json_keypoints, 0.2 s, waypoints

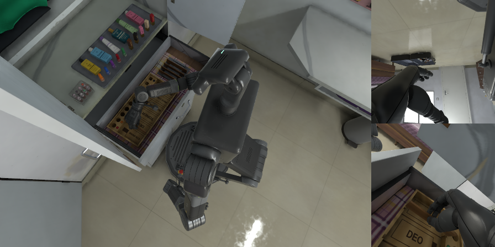R 435 60 635, -2 16 -99, 18 97 15, 1, tips 15 39 124, 23 54 125, 6 54 124, -10 43 56, -22 41 51. L -105 311 546, -92 -21 34, 40 -45 80, 96, tips 15 12 123, 21 -106 124, 4 -106 125, -13 -107 122, -28 -104 102. Base. Camera 117 309 1815, 4 -30 -95, -94 -34 7
{"right": {"points": [437.2, 41.1, 753.7, 432.7, 50.3, 633.7, 436.4, 70.3, 636.8], "thumb": [14.8, 38.7, 124.3], "index": [23.0, 54.5, 124.9], "middle": [5.8, 53.9, 124.5], "ring": [-10.1, 43.2, 55.9], "little": [-21.7, 41.4, 51.1]}, "left": {"points": [4.9, 336.4, 504.9, -81.9, 284.4, 591.7, -128.3, 337.1, 499.4], "thumb": [15.1, 12.0, 123.1], "index": [21.1, -105.7, 124.2], "middle": [4.0, -106.2, 125.3], "ring": [-12.5, -106.9, 121.6], "little": [-28.1, -104.4, 102.2]}, "base": [0.0, 0.0, 0.000]}

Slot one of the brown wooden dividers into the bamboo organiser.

{"right": {"points": [436.2, 44.5, 750.5, 432.1, 51.9, 630.3, 435.5, 71.6, 633.1], "thumb": [15.1, 49.7, 120.4], "index": [22.0, 49.4, 123.0], "middle": [5.5, 48.7, 122.7], "ring": [-10.2, 43.5, 55.7], "little": [-21.0, 40.5, 52.0]}, "left": {"points": [4.9, 336.6, 504.9, -81.8, 284.6, 591.6, -128.2, 337.4, 499.4]}}
